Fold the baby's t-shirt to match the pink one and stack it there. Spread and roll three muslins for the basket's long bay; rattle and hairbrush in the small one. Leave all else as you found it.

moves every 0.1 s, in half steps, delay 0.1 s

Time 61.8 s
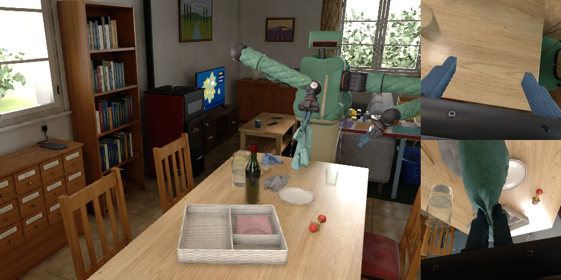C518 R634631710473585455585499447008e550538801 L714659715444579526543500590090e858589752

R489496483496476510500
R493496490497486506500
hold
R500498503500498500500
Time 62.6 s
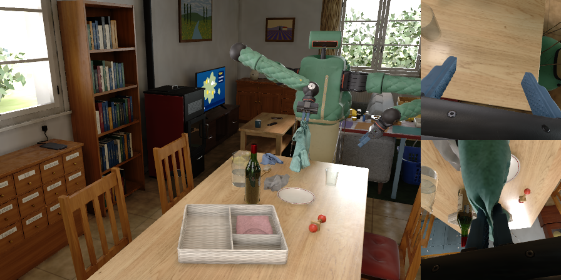C518 R632631706475582448593505464008e549538802 L714659715444579526543500591090e858589752

hold
hold
hold
hold
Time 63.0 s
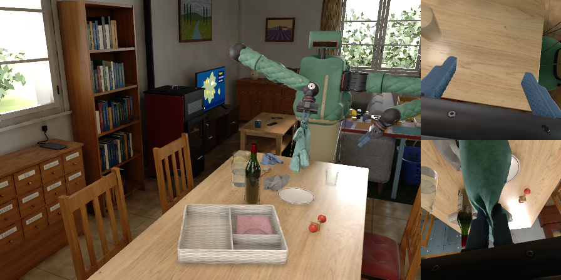C518 R632631706475582448593505464008e549538802 L714659715444579526543500590090e858589752

hold
hold
hold
hold
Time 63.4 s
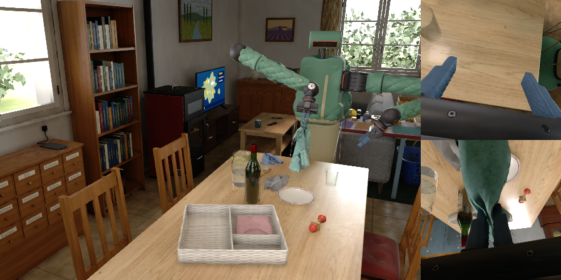C518 R632631706475582448593505464008e549538802 L714659715444579526543500590090e858589752

hold
hold
hold
hold
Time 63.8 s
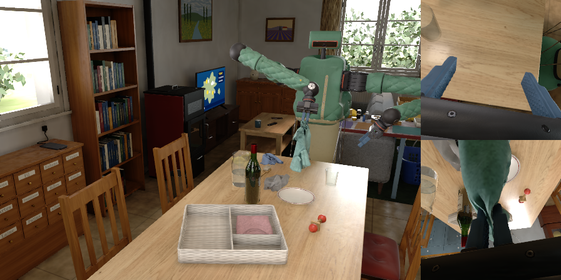C518 R632631706475582448593505464008e549538802 L714659715444579526543500590090e858589752

hold
hold
hold
hold
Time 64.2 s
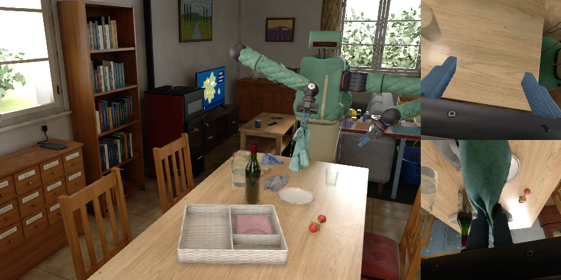C518 R632631706475582448593505464008e549538802 L714659715444579526543500590090e858589752

hold
hold
hold
hold
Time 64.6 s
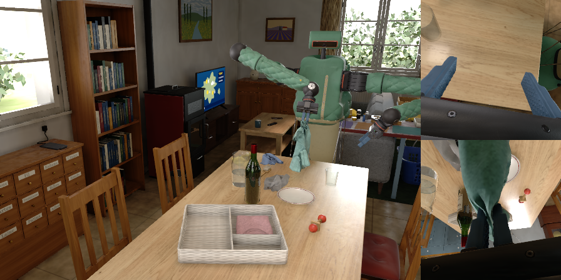C518 R632631706475582448593505464008e549538802 L714659715444579526543500590090e858589752

hold
hold
hold
hold
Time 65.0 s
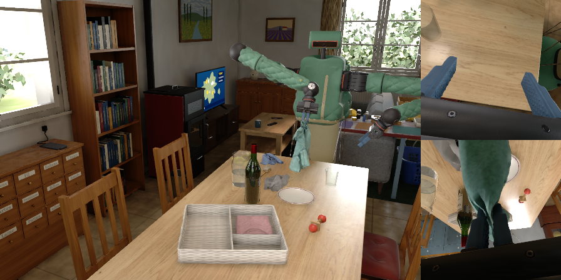C518 R632631706475582448593505464008e549538802 L714659715444579526543500590090e858589752

hold
hold
hold
hold
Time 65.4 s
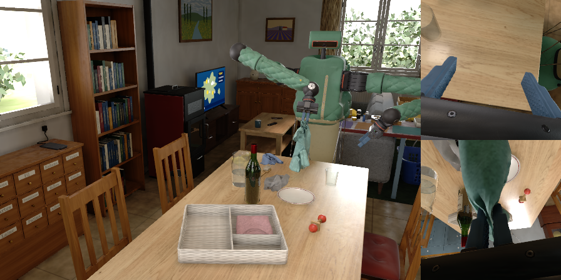C518 R632631706475582448593505464008e549538802 L714659715444579526543500590090e858589752

hold
hold
hold
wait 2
R497512497e510510484
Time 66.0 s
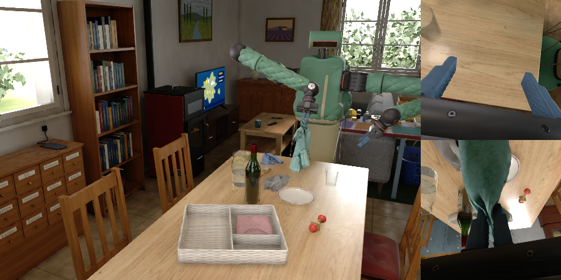C518 R632631706475582448593505464008e549538802 L714659715444579526543500590090e858589752

R494528492 Le493496487
R492536489
R490534487
R492534489
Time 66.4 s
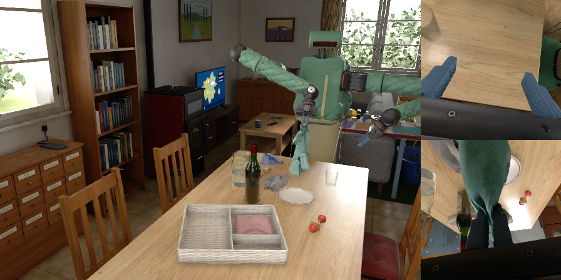C518 R631636704475582448593505464008e550540800 L714659715444579526543500591090e857588752

R494530494
R506516517
R517502540
R523492551
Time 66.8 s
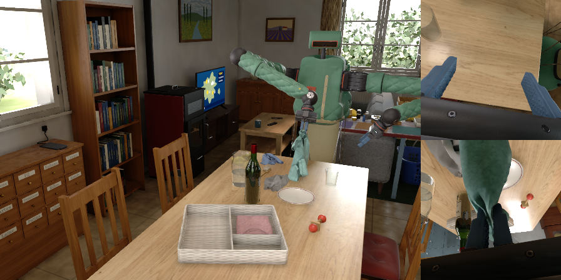C518 R630642702475582448593505464008e550545798 L714659715444579526543500590090e858588752

R523492554
R523494554e507494496
R521496552
R523498554
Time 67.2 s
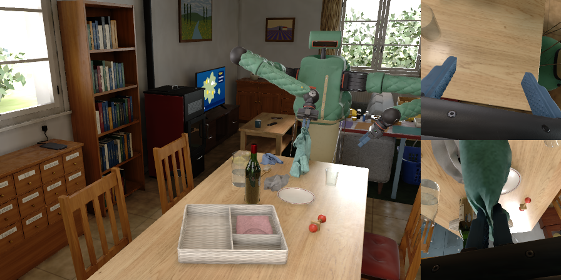C518 R635642712476582448593505464008e550543799 L715659715444579526543500591090e858588752

R525502557
R525504557
R525506557
R525506557
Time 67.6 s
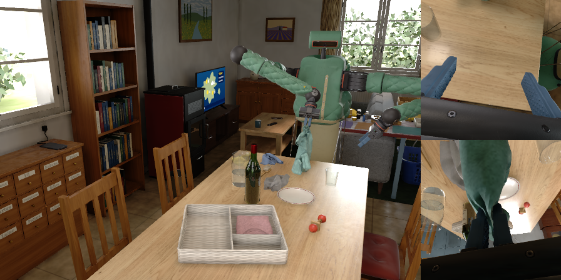C518 R641642725475582448593505464008e550542799 L714659715444579526543500590090e857588752

R525506557e516502484
R524512555e517504483
R524518555
R523522554
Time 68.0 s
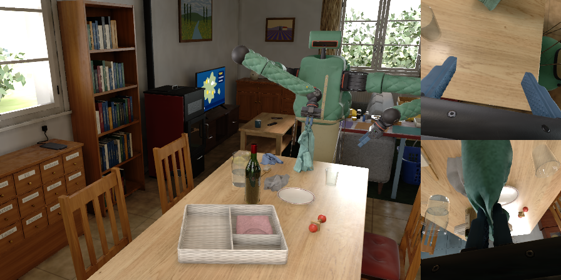C518 R646645736475582448593505464008e553542797 L714659715444579526543500590090e857588752

R523520554
R523522554
R523522554
R521526550
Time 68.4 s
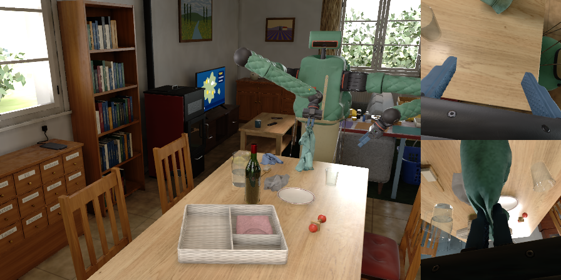C518 R652650747476582448593505464008e556545793 L714659715444579526543500590090e857588752

R521532550
R520534545
R520534545
R520534545
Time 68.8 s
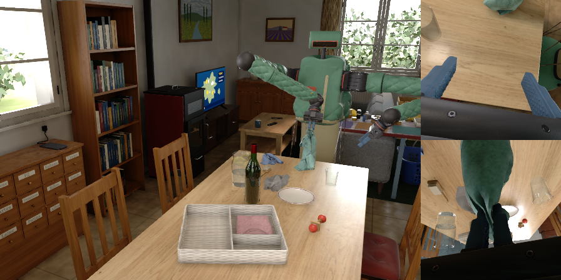C518 R656657757475582448593505464008e560551787 L714659715444579526543500590090e857588752

R518536547
R517538542
R514536534e524538473
R514540534e527540473
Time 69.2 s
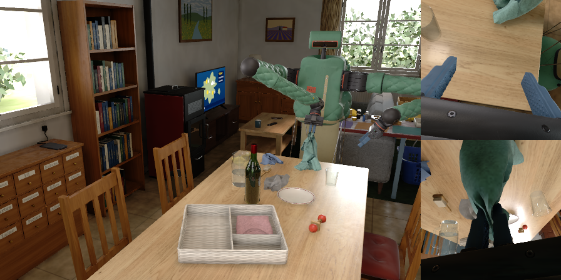C518 R660664765476582448593505464008e565559780 L714659715444579526543500590090e857588752

R513538533e525538475
R514540534
R513536530
R507522518
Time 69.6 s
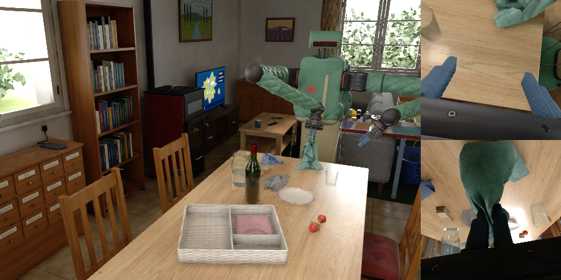C518 R664674772475582448593505464008e571568774 L714659715444579526543500590090e857588752

hold
R499498504
hold
hold
hold
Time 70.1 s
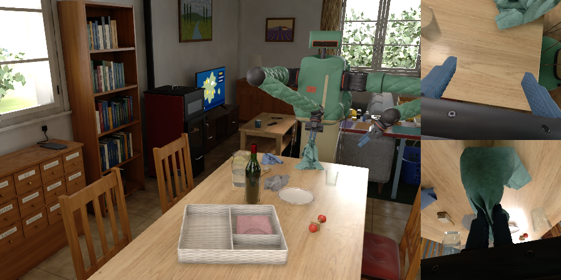C518 R665677774475582448593505464008e573571772 L714659715444579526543500590090e857588752

hold
L479512510499492490493
L456526518499484482487
L445530524499482476500e442488436
L448530521499480476487e439486434
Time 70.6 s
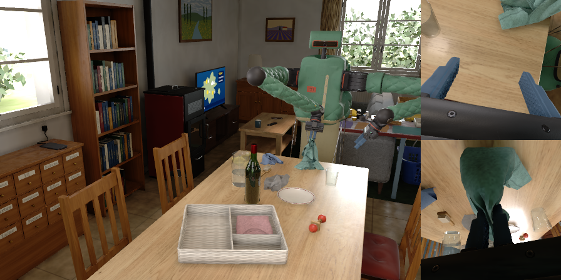C518 R665677774475582448593505464008e573571773 L710662717448582523537498593083e853588747

L450530521499480476500e434488433
L452530523500480477493e428492433
L449530523499480476500e421490429
L450528521497480477494e412494432
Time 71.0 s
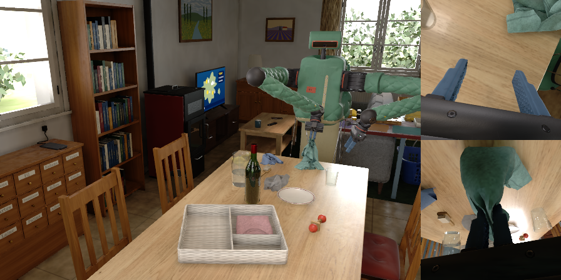C518 R665677774476582448593505464008e573571772 L698671721462591515520492598063e840585734

L450528524497480477500e408490433
L450532524499480476493
L450528521499480476500
L450532524499480476496
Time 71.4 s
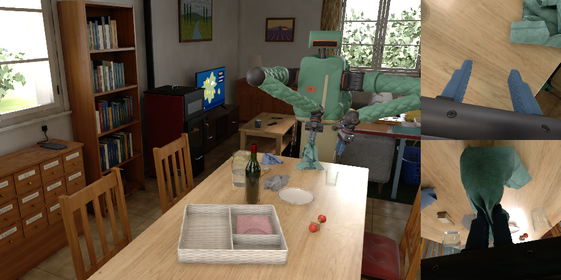C518 R665677774475582448593505464008e573571772 L687677726477597509504491600050e822583720

L453536527496482482500
L458546531494486486497e405516459
L460550534494486486500e402518462
L458552534494486486497
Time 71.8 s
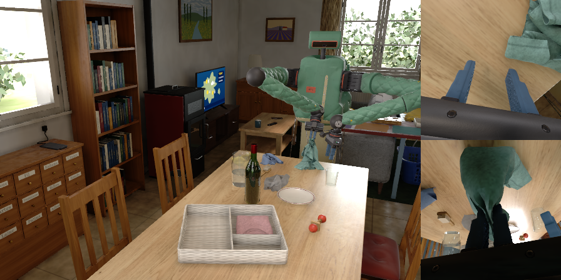C518 R664677774476582448593505464008e574571772 L679685730488599505492494599043e801584710

L456550533494486486500
L462550533494488486500
L475528523497492492500
L492508508
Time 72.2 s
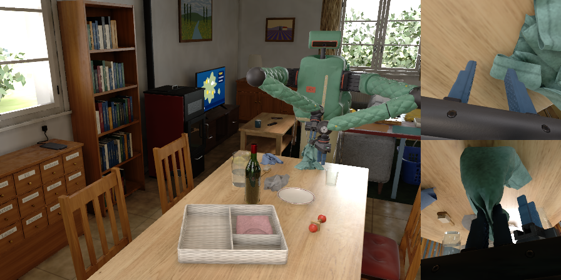C518 R664677774476582448593505464008e574571772 L669698738500600500481499598040e780590703

hold
hold
hold
hold
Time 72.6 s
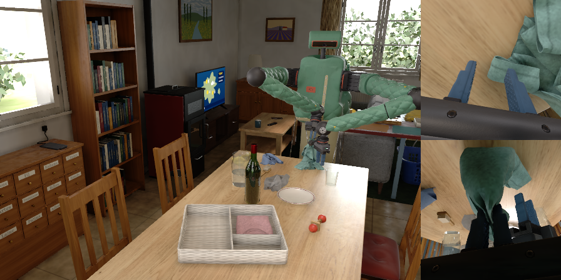C518 R665677774475582448593505464008e574571772 L669698738500600501480499598040e778591703

L496498501499500499500
L499498501
hold
hold
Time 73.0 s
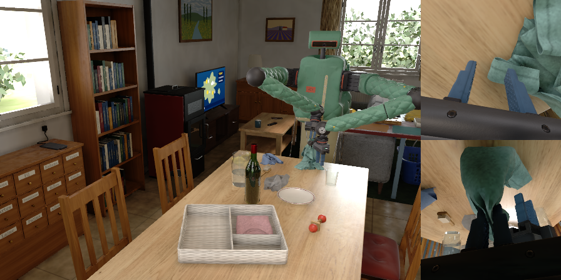C518 R664677774476582448593505464008e574571772 L669698737500600500480500598040e777591703

hold
hold
L496526510500500500494e483516497
L494552517
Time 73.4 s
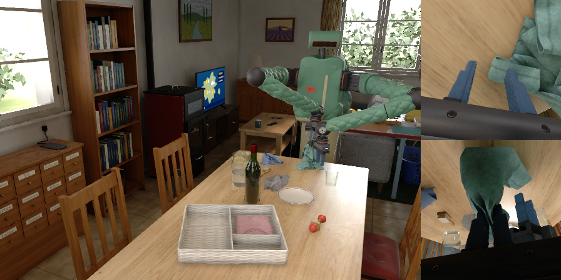C518 R665677774475582448593505464008e574571772 L669699737500600500480500598040e777591703

L494548514
L497528506
L500520503
L501516504
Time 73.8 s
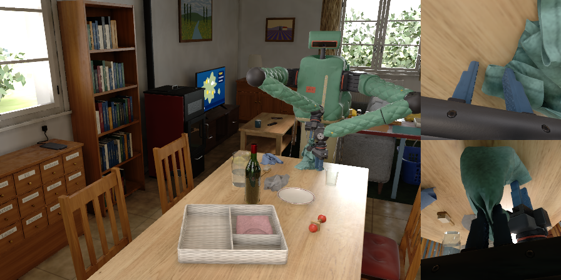C518 R664677774476582448593505464008e574571772 L668708739500600500480500598034e774596702

L500510503
hold
hold
hold
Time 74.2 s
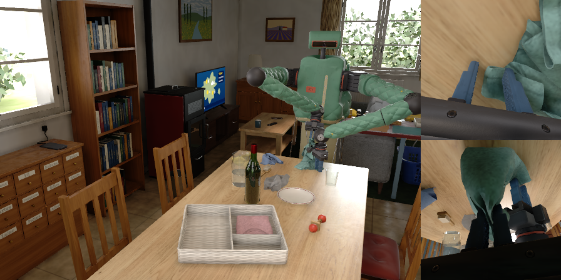C518 R665677774475582448593505464008e574571772 L668710739500600501480499598034e774597702

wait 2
L499504504497500500495
L499504507497500500490
L499504507
L499504507499500499492
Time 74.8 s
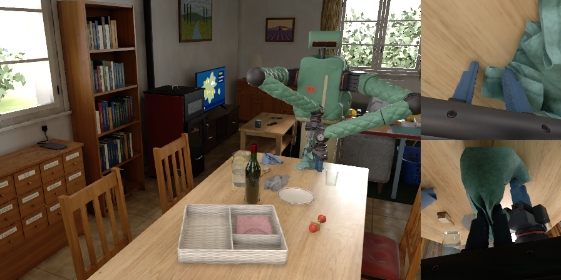C518 R665677774475582448593505464008e574571772 L668710740499600501480499598027e774598702

L499504507
L500504506499500499495
L499504507
L499504507497500500495
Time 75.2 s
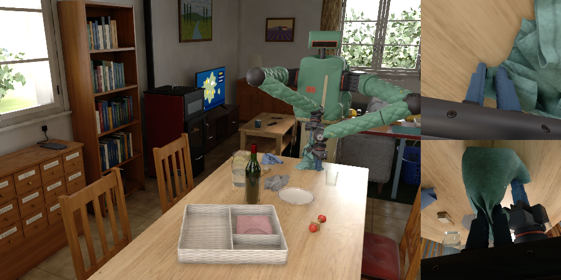C518 R665677774475582448593505464008e574571772 L668710741500600501480499598015e773598702

L500504508
L500504506499500499497
L499504507
L499504507
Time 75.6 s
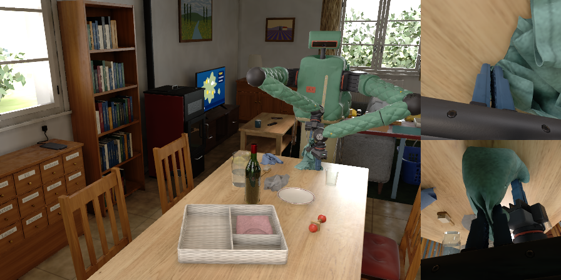C518 R665677774475582448593505464008e574571772 L668710742500600500480500598004e773598702

L500504508500500500495
L500504508
hold
hold
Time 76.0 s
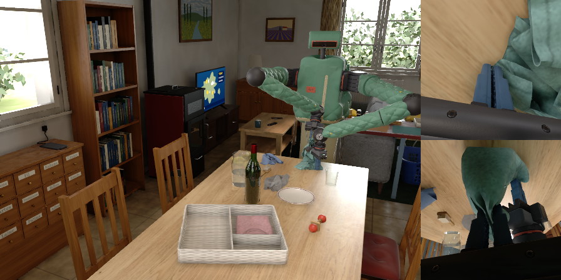C518 R665677774475582448593505464008e574571772 L667710743500600500480500598002e772598702

L500504506
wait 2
R501504504506500497500 L506492503500514500500e494490500
R501510504511500494500 L510480501500528500500
R500512506514500494500 L511472500500534500500
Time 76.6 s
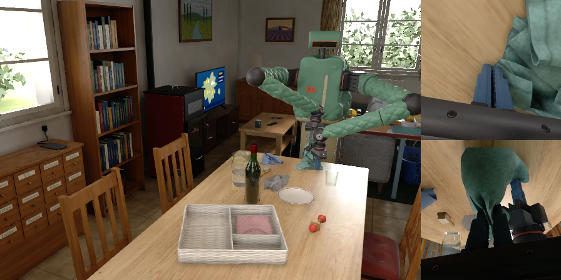C518 R665677774476583449593505464008e573572772 L668709743500600500484500599002e772597702

R501512507516500493500 L511468500500534500500
R503512508514500492500 L510466499499534499500
R501512507513500493500 L511468497499534499500
R501512507511500494500 L511478497500534500500e506476500
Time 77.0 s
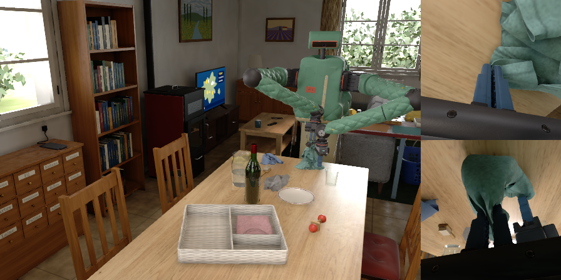C518 R665680775480589459593504464008e568573775 L670703742500600500509500600002e775591702

R503512508510500496500 L513488496500534500500e504478501
R503510508510500496500 L513494496500534500500
R501510510510498496500 L513496496500534500500
R501510510508500494500 L514494497500532500500
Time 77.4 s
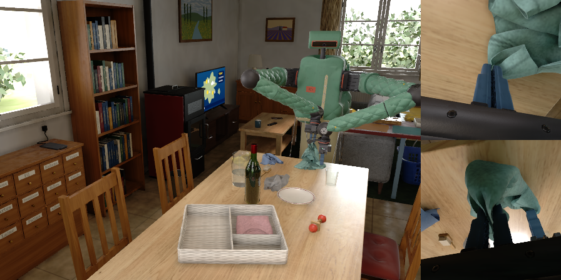C518 R666683776483593466593503464008e566575777 L673700741500600500534500594002e777586703

R501512510508500494500 L514494497499532499500
R504512510510500496500 L513494496499534499500
R503510508508500497500 L513494496500534500500
R503510508507500496500 L513494496500534500500
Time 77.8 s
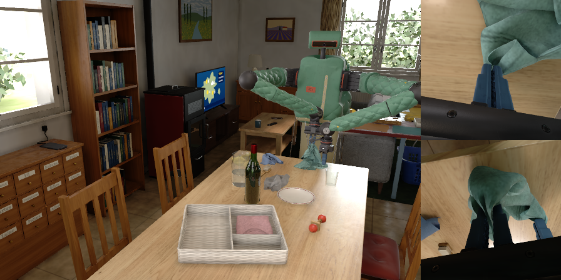C518 R666686778487595472593503464008e563577778 L676700740500600500556500583002e780583703

R503510511508500494500 L513494496500532500500e513506504
R503510511510498496500 L513494496500534500500e525518506
R503510508510498496500 L514496497500534500500e525518506
R503508508510500496500 L514494497500532500500
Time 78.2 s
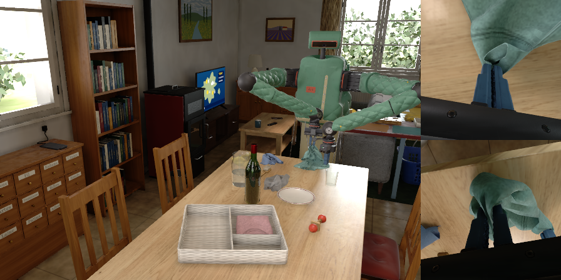C518 R667689779490597478594502465008e561580779 L679699738500600500575500566002e784584704

R503510508508500494500 L513494496499534499500
R501510510507500496500 L511500494499534499500
R501510510507500496500 L511504494500534500500e513514504
R503510508508500497500e493508504 L513506493500536500500e524530507
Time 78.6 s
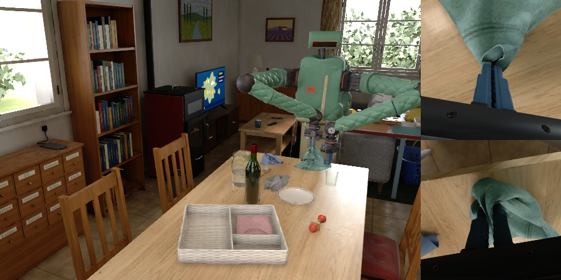C518 R668691780493598484594501465008e560582780 L681698737500600500587500548002e787583705

R503510508508500497500 L513508493500534500500e521522504
R504508507506500497500 L513508493499534501500
R501510507506500497500 L511508494497534500500
R499512510507500496500 L511508494499536499500
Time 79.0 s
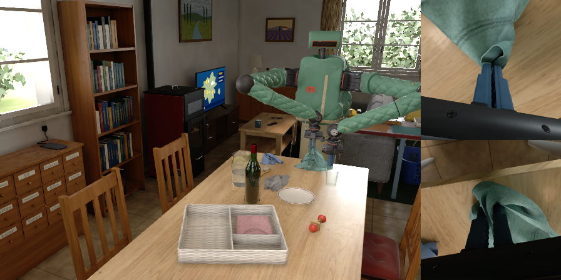C518 R668693782495599490594501465008e559583781 L684700735500600501597500525002e792586706

R499510510507500496500 L511506492500536500500e513514504
R501508510507498496500 L511506492500534500500e523532508
R503508508508498497500 L514508492499534499500
R503508508508500497500 L516508490497536500500
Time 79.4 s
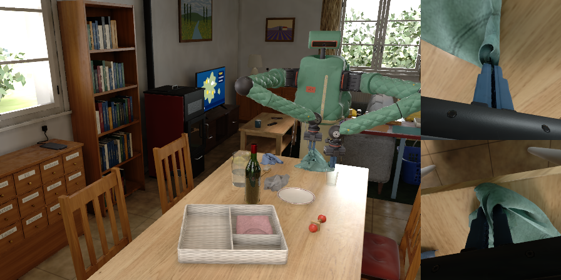C518 R669696783498600495594500465008e558586782 L687703733500600501600500495002e795589708

R503508508506500497500 L513506490499532501500
R500504508504500499500 L507502496499520499500
R499500507
hold
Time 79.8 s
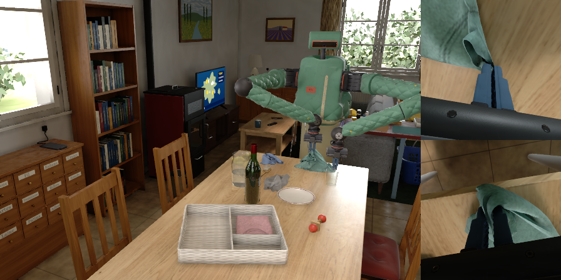C518 R669698783500600499594500465008e557588782 L690705732500600501597501475002e797589708

hold
L500498497
hold
hold
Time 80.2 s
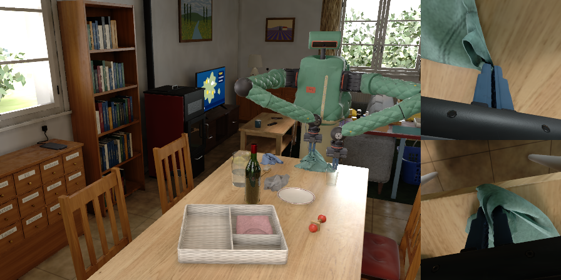C518 R669698784500600500593500464008e557588782 L690705731500600501596500473002e797589708

R500496506500498500509
R500496506500498500525
hold
R499496504 L499496501
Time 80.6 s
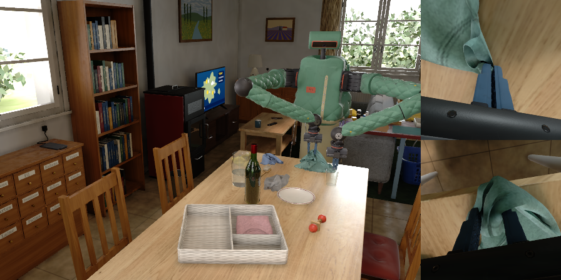C518 R669698784500600499594500465029e557588782 L690705731500600500596500473002e797589708

hold
R499496501500500500517
hold
R499492501
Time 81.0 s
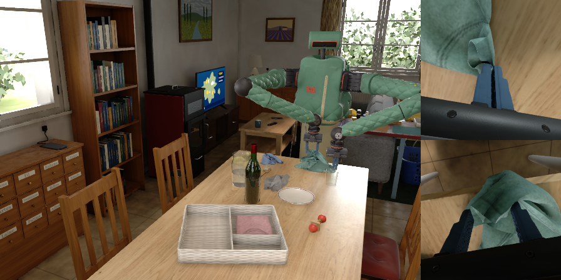C518 R669698784500600500594500465050e557588782 L690705731500600500596500473002e797589708

R496474499
R493454496500500500505
R490444496
R490446496
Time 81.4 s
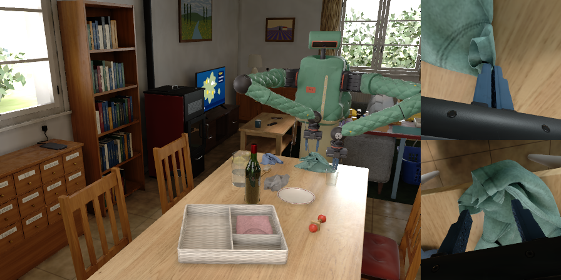C518 R668693783500600500594500465055e556584783 L690705731500600500596500473002e797589708

R493466499
hold
hold
hold
hold
